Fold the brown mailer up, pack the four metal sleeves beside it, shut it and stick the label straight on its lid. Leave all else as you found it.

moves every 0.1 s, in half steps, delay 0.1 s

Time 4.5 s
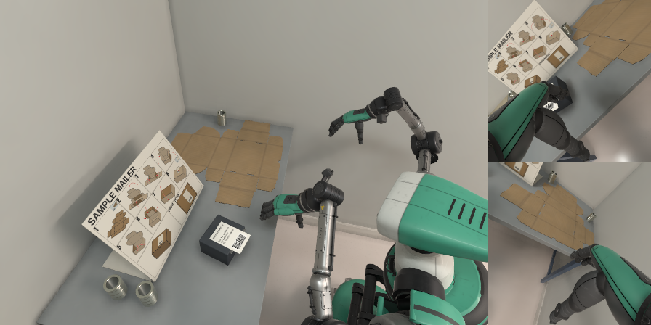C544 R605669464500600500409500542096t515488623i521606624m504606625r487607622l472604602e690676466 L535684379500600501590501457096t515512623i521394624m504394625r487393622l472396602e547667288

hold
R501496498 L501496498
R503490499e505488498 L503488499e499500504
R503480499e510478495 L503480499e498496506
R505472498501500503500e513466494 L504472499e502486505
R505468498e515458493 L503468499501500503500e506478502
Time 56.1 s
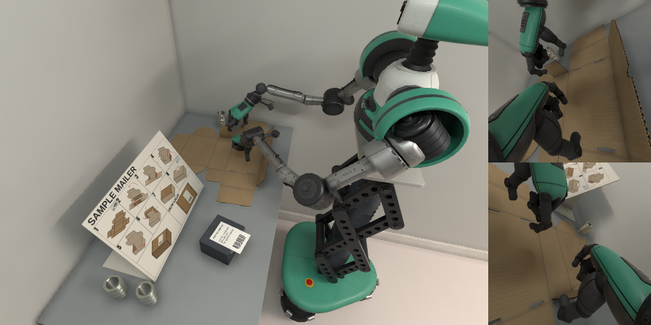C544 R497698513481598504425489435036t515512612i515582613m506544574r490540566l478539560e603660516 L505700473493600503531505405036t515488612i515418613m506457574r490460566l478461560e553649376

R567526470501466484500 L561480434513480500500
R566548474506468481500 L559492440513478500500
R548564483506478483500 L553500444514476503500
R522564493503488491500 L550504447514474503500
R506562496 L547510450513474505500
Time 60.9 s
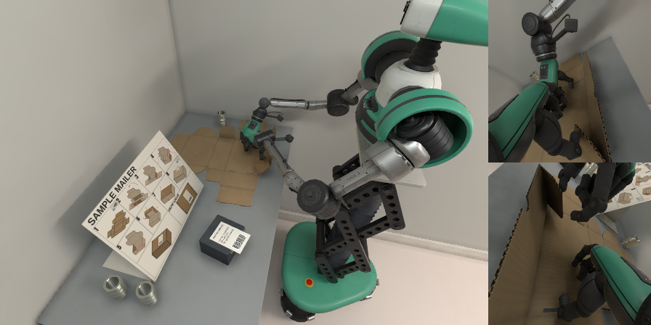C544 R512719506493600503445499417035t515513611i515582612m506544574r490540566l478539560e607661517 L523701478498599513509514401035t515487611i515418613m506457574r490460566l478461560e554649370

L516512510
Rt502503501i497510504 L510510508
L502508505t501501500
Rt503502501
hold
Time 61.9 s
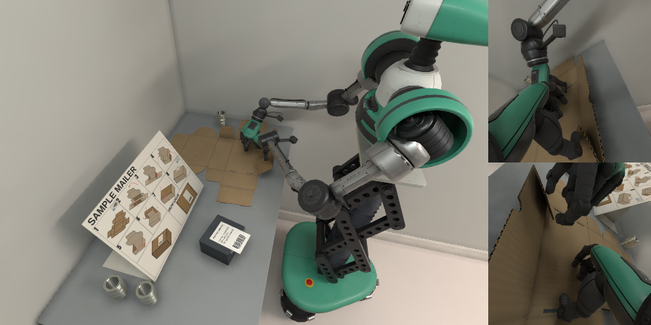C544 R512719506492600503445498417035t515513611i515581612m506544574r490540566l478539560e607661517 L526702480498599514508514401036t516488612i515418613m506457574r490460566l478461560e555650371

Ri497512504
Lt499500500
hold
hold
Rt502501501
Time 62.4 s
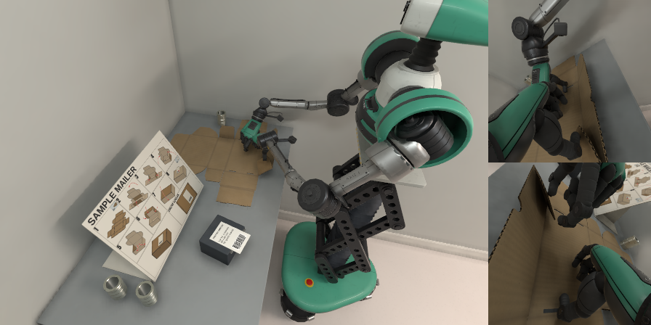C544 R512719506492600502445498417035t515513611i515581612m506544574r490540566l478539560e607661517 L525702480498599514508514401036t515488612i515418613m506457574r490460566l478461560e555650371

Ri498513503 L491500501
L482488502
Rt501501501 L472474501501498498500
L467462493502492501500
L462456481503486503500t501500499
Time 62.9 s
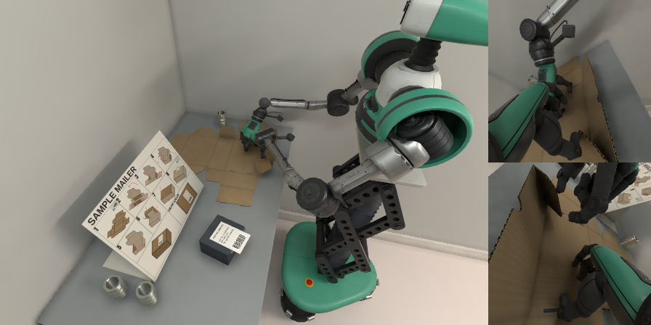C544 R512719506492600503445498417035t515513611i515582612m506544574r490540566l478539560e607661517 L522698479498599514509514401036t514488612i515418613m506457574r490460566l478461560e553649371

L460456469504476506500
L453464458504468508500
L442480455503464510500
Rt500500501i498512504 L429498454503464510500t500500501
L414512454501466511500
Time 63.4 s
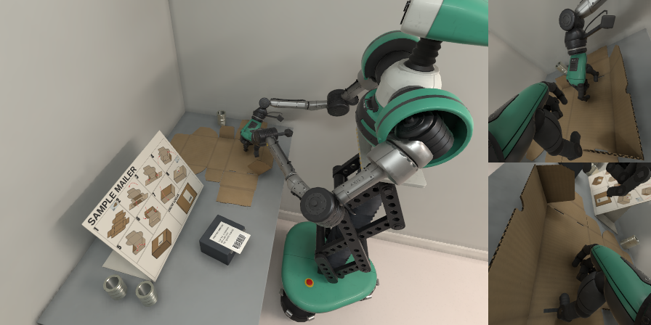C544 R513719506492600503444498417035t515513611i515582612m506544574r490540566l478539560e607661517 L510688469487598516533520408036t515488611i515418613m506457574r490460566l478461560e554648362

L403520456498468512500
L398524459497470514500
L397528462498472512500
Rt499499501 L397532467498474512500
L404536471497478509500
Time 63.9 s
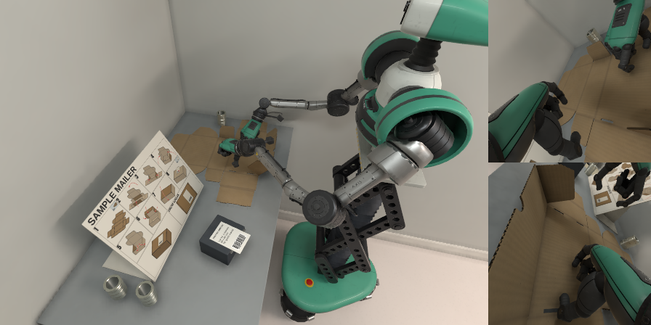C544 R513719506492600503444498417035t515513611i515582612m506544574r490540566l478539560e607661517 L485693458473596510555524420036t515488612i515418613m506457574r490460566l478461560e556649362

L420538479497486508500
L435542486499492504500
L450550491
L463558496499500502500
Rt499499501 L473566499
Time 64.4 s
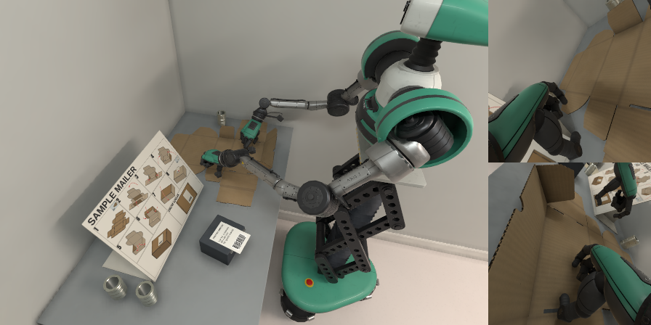C544 R513719506492600503444498417035t515513611i515581612m506544574r490540566l478539560e607661517 L468704452468595506562525426036t515488612i515418613m506457574r490460566l478461560e553649370

L481560500
L489534502
Rt498499501 L493512502
hold
Ri499513504
hold
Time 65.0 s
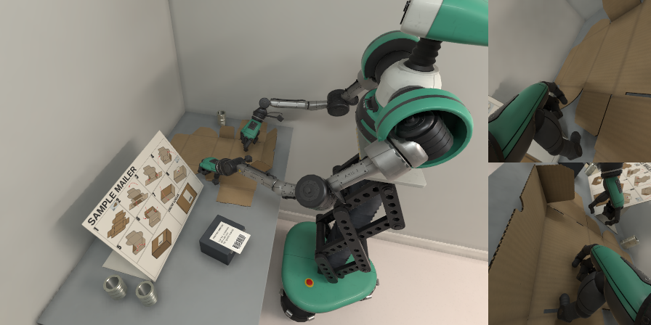C544 R512719506492600502444498417035t515513611i515581612m506544574r490540566l478539560e607661517 L465713452467594506561526425036t515488612i515418613m506457574r490460566l478461560e553649376

hold
L494506504
hold
L495506502
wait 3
L495508502
Rt498498501 L495512502
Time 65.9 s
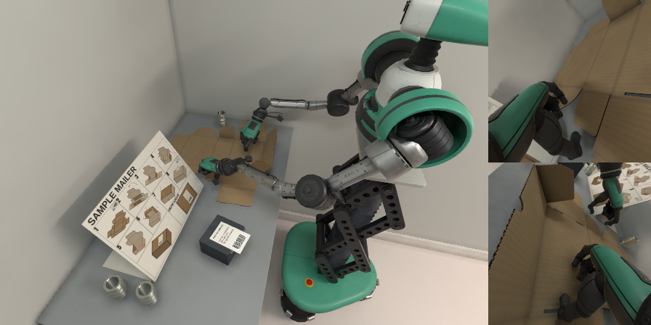C544 R512719506492600502444498417035t515513611i515581612m506544574r490540566l478539560e607661517 L466713452467594506561526426036t515488612i515418613m506457574r490460566l478461560e553649376

L495514502
L495514502
Rt497498501 L495514502
L495514502
L495514502
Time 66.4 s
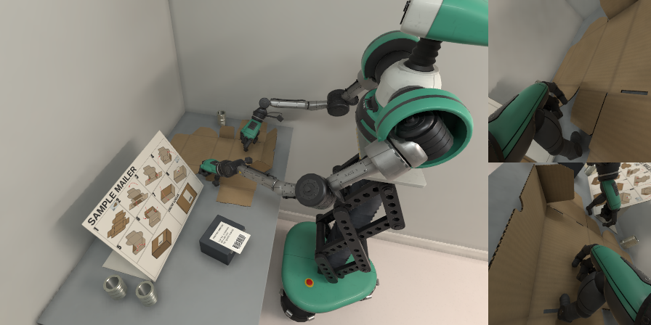C544 R512719506492600502444498417035t514513611i515581612m506544574r490540566l478539560e607661517 L466716452467594506561526425036t515488612i515418613m506457574r490460566l478461560e553649377

L495504502
Rt499499501
Ri498514504
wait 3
L493508502
Rt500499501 L493510502
